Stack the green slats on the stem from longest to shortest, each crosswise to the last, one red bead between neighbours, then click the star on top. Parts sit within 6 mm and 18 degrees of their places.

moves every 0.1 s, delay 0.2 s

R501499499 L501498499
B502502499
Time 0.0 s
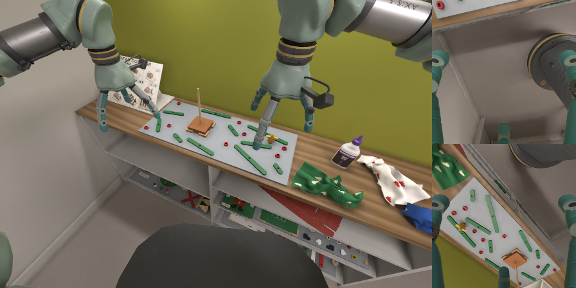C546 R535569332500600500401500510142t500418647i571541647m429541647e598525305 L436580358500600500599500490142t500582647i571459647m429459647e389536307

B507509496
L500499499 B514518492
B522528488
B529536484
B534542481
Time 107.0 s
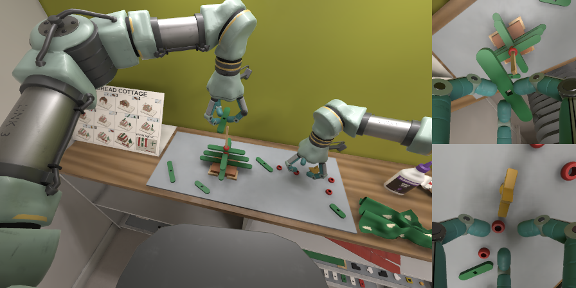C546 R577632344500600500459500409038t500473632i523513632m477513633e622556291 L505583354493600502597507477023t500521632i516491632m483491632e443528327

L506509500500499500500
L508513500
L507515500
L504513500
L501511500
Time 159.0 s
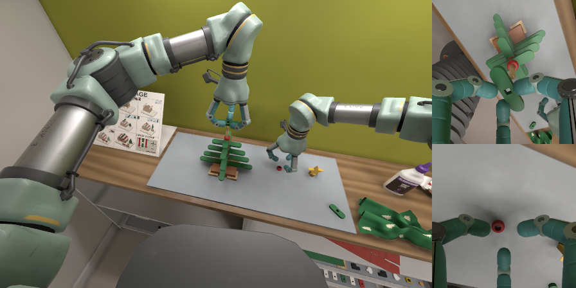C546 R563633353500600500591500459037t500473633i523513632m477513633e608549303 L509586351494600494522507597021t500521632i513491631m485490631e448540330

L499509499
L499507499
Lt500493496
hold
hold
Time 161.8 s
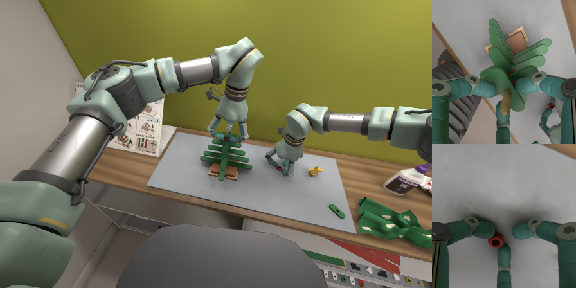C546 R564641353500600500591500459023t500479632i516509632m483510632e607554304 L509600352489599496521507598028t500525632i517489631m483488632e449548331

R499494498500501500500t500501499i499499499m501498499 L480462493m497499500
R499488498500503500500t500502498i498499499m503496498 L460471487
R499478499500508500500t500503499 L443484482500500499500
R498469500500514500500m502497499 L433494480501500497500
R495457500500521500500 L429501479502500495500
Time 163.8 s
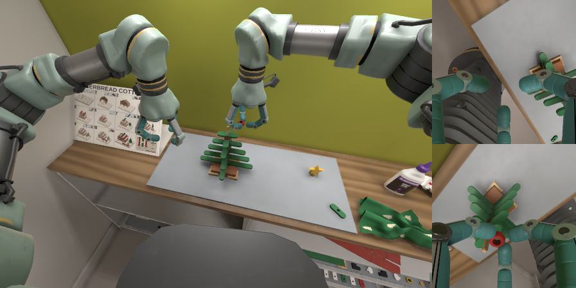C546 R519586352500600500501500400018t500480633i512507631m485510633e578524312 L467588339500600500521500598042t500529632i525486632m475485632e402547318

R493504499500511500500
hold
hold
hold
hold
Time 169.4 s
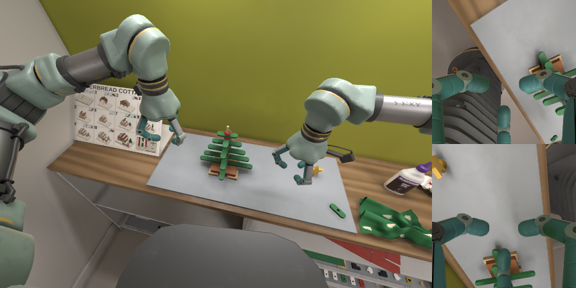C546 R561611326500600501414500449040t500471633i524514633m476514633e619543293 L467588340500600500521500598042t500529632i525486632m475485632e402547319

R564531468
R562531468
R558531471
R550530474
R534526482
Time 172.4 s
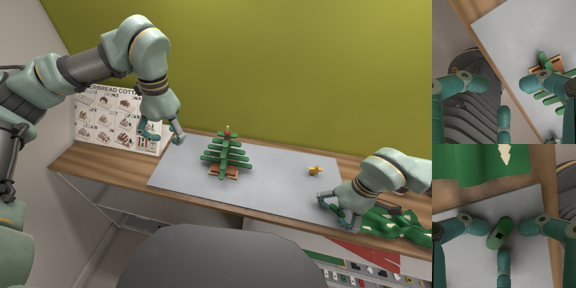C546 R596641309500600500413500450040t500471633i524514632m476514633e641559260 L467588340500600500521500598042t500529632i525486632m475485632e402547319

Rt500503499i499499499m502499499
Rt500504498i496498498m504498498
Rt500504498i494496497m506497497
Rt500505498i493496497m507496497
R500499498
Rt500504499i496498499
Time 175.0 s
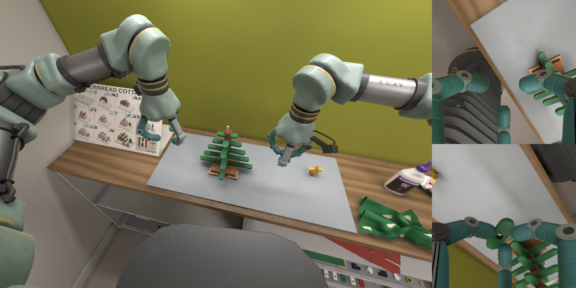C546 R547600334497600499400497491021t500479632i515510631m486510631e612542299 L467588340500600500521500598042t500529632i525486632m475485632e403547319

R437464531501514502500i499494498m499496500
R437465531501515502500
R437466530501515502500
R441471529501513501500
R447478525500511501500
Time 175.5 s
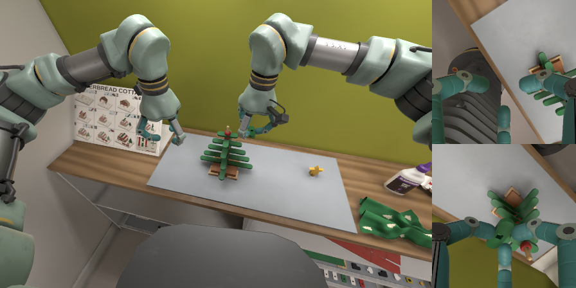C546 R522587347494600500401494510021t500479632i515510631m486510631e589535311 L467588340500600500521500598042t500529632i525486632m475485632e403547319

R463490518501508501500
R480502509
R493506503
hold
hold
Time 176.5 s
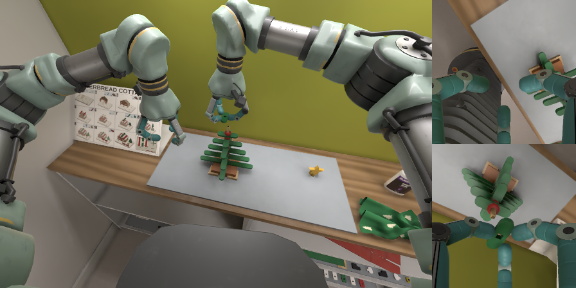C546 R506583355493600502403493523021t500479632i515510631m486510631e569532316 L467588339500600500521500598042t500529632i525486632m475485632e403547319

hold
hold
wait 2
R504504497503501500500
R507509495507501499500
R509513494509501499500
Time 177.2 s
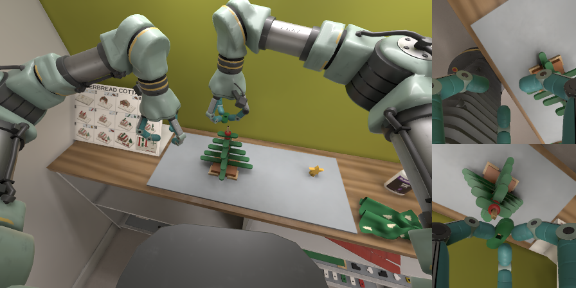C546 R506583355493600502403493523021t500479632i515510631m486510631e569532316 L467588339500600500521500598042t500529632i525486632m475485632e403547319

R508514494509500499500
R505513495
R503511497
R501508498
R501507499
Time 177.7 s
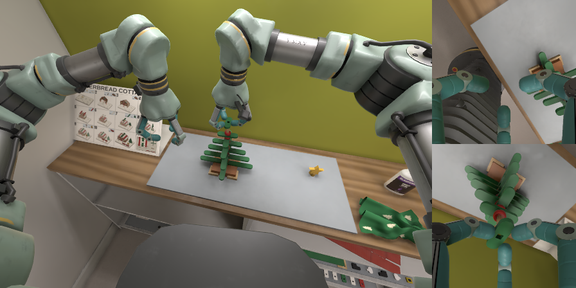C546 R508587354494599511403492523021t500479632i515510631m486510631e574535316 L467588339500600500521500598042t500529632i525486632m475485632e403547319

hold
Rt500507495m498495499
hold
R501499498
hold
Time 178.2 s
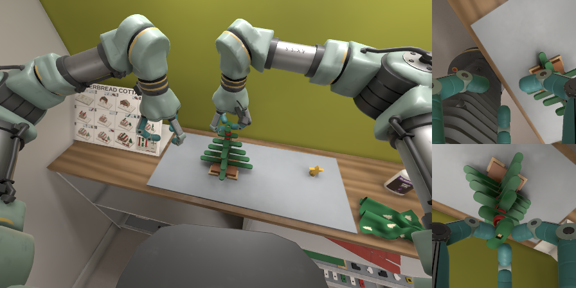C546 R508590354494599512403492523021t500479632i515510631m486510631e575537316 L467588339500600500521500598042t500529632i525486632m475485632e403547319

hold
R501503499
R501506499
R501510499
R501510499
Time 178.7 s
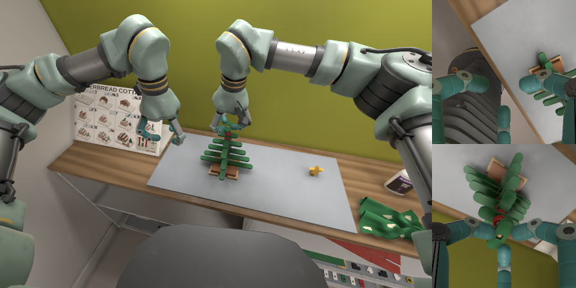C546 R508590354494599512403492523023t500479632i516510631m484510631e575537316 L467588339500600500521500598042t500529632i525486632m475485632e403547319

R501507499
R501504498
hold
hold
hold
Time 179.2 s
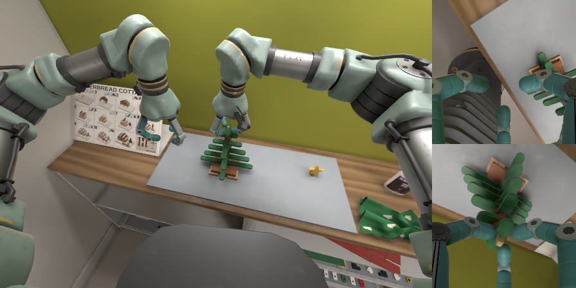C546 R508594354494599512403492523023t500479632i516510631m484510631e575539317 L467588339500600500521500598042t500529632i525486632m475485632e403547319

R501499499t500505497i499496498m501496499
R501500499t500502499i500499499m500499499
Rt500499500i501500500m499500500
R501499499t500497500i502501500m498501500
R501492499t500496500i503501500m496502500
R503486498500497500500t500496500i504502500m496502500
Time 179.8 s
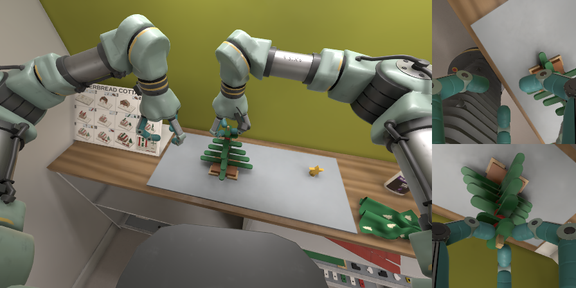C546 R508595354494599512403492523024t500479632i516510631m484510631e575540317 L467588339500600500521500598042t500529632i525486632m475485632e403547319

R513482497500491500500
R528484495499483499500i503501501m497501501
R548493493499474499500t500500501i502501501m498501501
R563503491498467498500t500500501
R573512489498463498500
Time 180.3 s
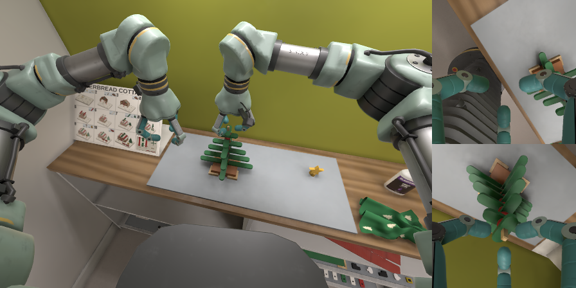C546 R511591353494599511402492516033t500474632i520512632m479512632e578537315 L467588339500600500521500598042t500529632i525486632m475485632e403547319

R576517488498461498500i501500500
R576520488498461498500
R576522488498461497500
R576523488498461497500
R575525488499460496500
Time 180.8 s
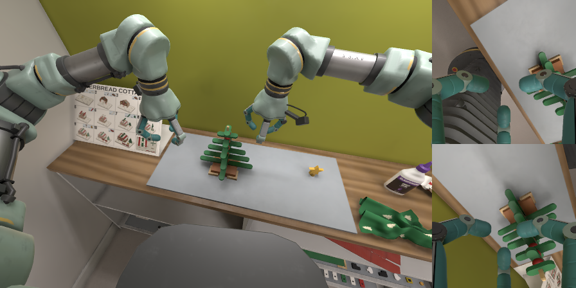C546 R537595350492600505405494469035t500474633i522513632m478513632e600538307 L467588340500600500521500598042t500529632i525486632m475485632e403547319

R575527488499460497500
R574529488500460497500
R573531488500461496500
R570533489500461496500
R561535490500461496500
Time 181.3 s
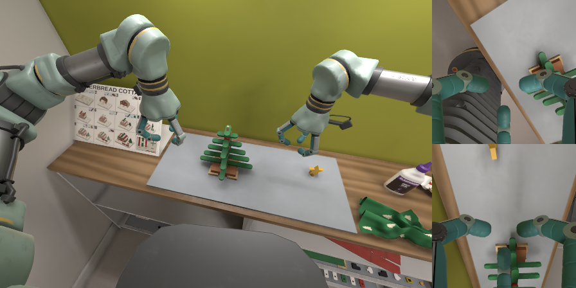C546 R566605346495600500433497426035t500474633i522513632m478513632e618541294 L467588340500600500521500598042t500529632i525486632m475485632e402547319

R550536492501463497500
R532532494501470498500
R517525496501478498500
R506515498501486498500
hold
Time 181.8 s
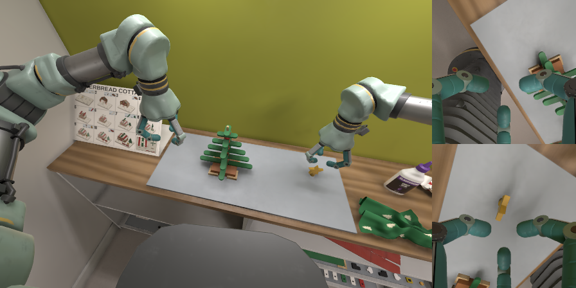C546 R589619343499600499476499403035t500474633i522513632m478513632e627546285 L467588340500600500521500598042t500529632i525486632m475485632e402547319

R499502499
hold
R499499499500500500500
hold
R500499499
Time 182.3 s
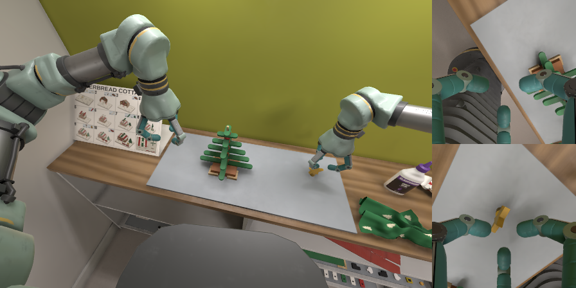C546 R591623343500600500488500401035t500474633i522513632m478513632e627547284 L467588340500600500521500598042t500529632i525486632m475485632e402547319

R499503499
R499509499
R499515499
R499519499
R500523499
R500525499
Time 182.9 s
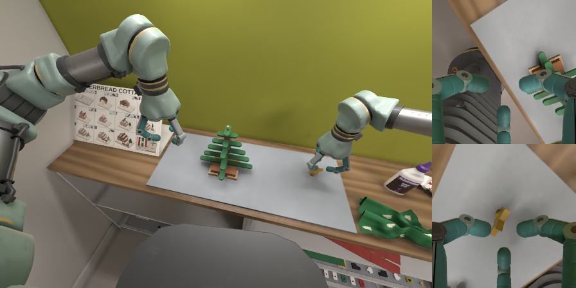C546 R591626343500600500488500401035t500474633i522513632m478513632e627549285 L467588340500600500521500598042t500529632i525486632m475485632e402547319

R500522499
R499516499e497508505
R499509499e497504504
Re497501504
hold
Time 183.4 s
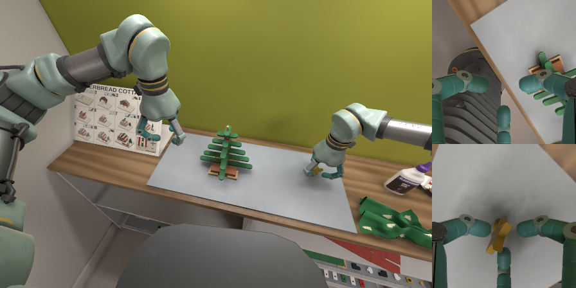C546 R591635343500600500488500401035t500474633i522513632m478513632e627554286 L467588340500600500521500598042t500529632i525486632m475485632e402547319

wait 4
R499498500
R498498500
hold
hold
hold
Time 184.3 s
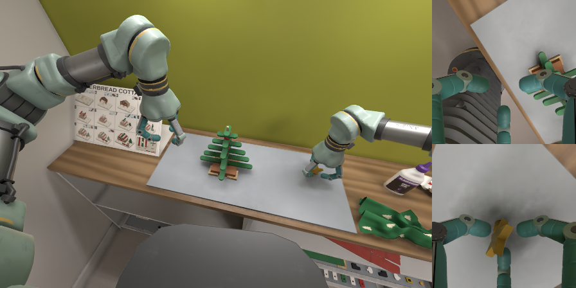C546 R590636343500600500488500401035t500474633i522513632m478513632e626554286 L467588340500600500521500598042t500529632i525486632m475485632e402547319

hold
R500499499t500505500i496498500m504498500
R500500499
Rt500505500i496498500m504498500
Rt500503500i496498500m504497500
Rt500503500i496498500m504497500
Rt500503500i496498500m504497500
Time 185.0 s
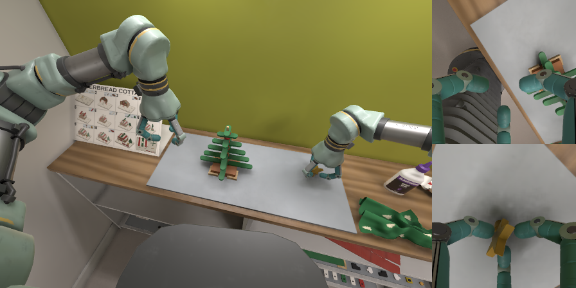C546 R590636343500600500488500401027t500479633i519511632m482511632e626554286 L467588340500600500521500598042t500529632i525486632m475485632e402547319

Rt500504500i496497500m504498500
Rt500504500i496497500m504498500
Rt500504500i496497500m504498500
Rt500500499i499500499m501499499
R499494499t500505496i493496494m507496494
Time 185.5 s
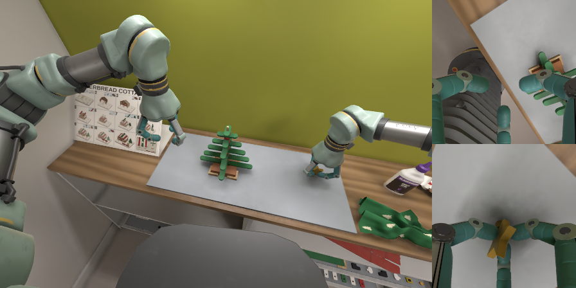C546 R590636343500600500488500401015t500484633i514508633m487508633e626554286 L467588340500600500521500598042t500529632i525486632m475485632e402547319

R499488498t500510492i486492488m514492488
R499477499t500514490i483490486m517490485
R498467499i488490490m512490489
R488458500500501500500t500515491i491489492m511489491
R476452501t500514491i489490490m512490489
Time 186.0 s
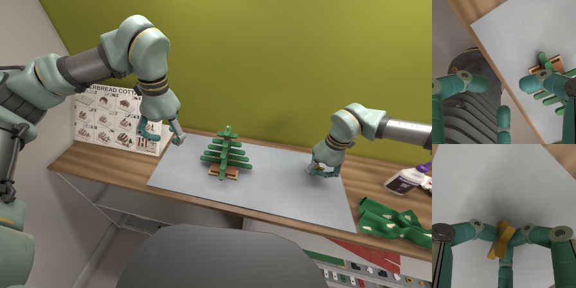C546 R590634343500600500488500401007t500485631i506507628m493507629e626553286 L467588340500600500521500598042t500529632i525486632m475485632e402547319

R458451503500502500500i488490489
R444452505500503500500
R435455506
R431457506500503500500
R429458506500503500500
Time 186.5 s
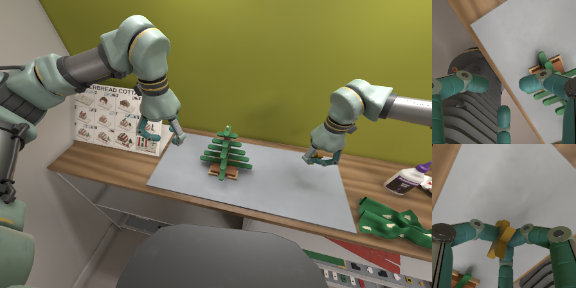C546 R580617344500600500486500401006t500485632i506507629m494507630e623544289 L467588340500600500521500598042t500529632i525486632m475485632e402547319

R428458505500503500500
R428458505500503500500
R428458505500503500500
R428459506500503501500
R428459506500503501500
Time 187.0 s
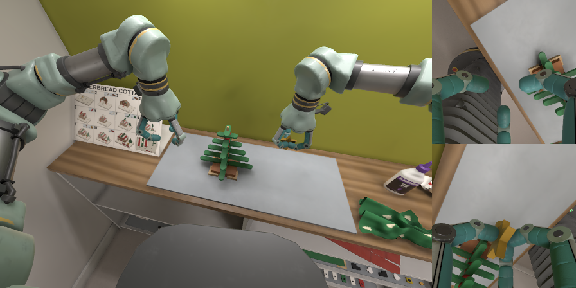C546 R554601346500600500482500402006t500485632i506507629m494507630e607535301 L467588340500600500521500598042t500529632i525486632m475485632e403547319

R428459506500503501500
R429460505500503500500
R433463505
R441469504500502500500
R456481502
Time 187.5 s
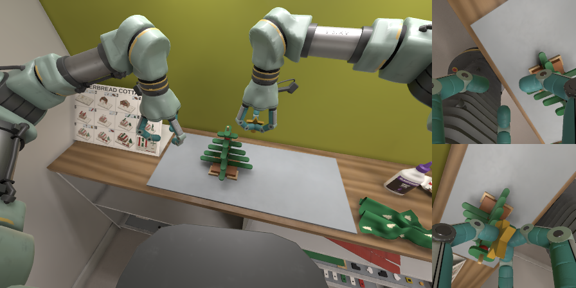C546 R526585349500600500478500402006t500485632i506507629m494507630e585525310 L467588340500600500521500598042t500529632i525486632m475485632e403547319

R473492501
R487499500
hold
hold
hold
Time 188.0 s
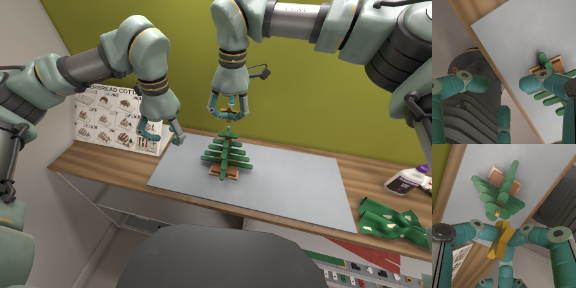C546 R509578351500600500477500403006t500485632i506507629m494507630e569521313 L467588340500600500521500598042t500529632i525486632m475485632e403547319

hold
hold
hold
R503500498
hold
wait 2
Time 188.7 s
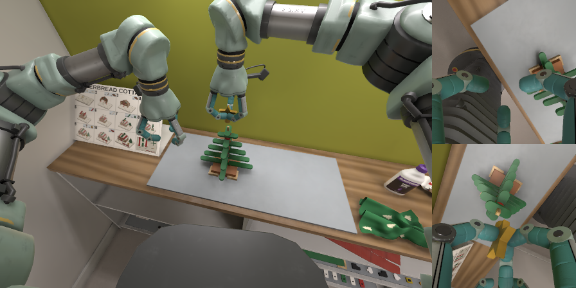C546 R509579351500600500477500403006t500485632i506507629m494507630e568521313 L467588339500600500521500598042t500529632i525486632m475485632e403547319

hold
R502504501
R503509503500500501500
R503513504
R503515504499499501500
R502513502
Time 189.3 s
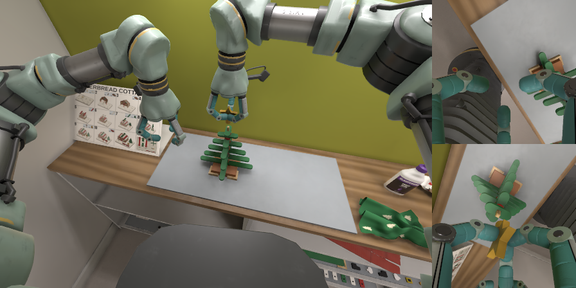C546 R509580351500600500477500403006t500485632i506507629m494507630e569522313 L467588340500600500521500598042t500529632i525486632m475485632e403547319

R501511500
R501508499
R501506499
R501504499
hold
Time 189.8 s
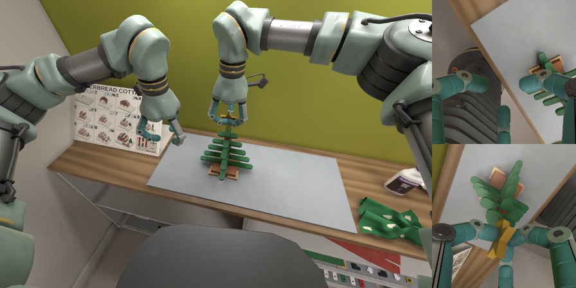C546 R510585352499600499478499403006t500485632i506507629m494507630e569526314 L467588339500600500521500598042t500529632i525486632m475485632e403547319

hold
hold
hold
R501500498
R501502498
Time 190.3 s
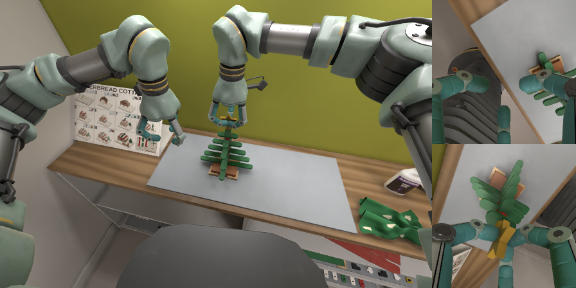C546 R510587352499600499478499403006t500485632i506507629m494507630e569527315 L467588339500600500521500598042t500529632i525486632m475485632e403547319

R501504499
R501506499
R501507499
R501507498
R501510498
R501512498m512489488
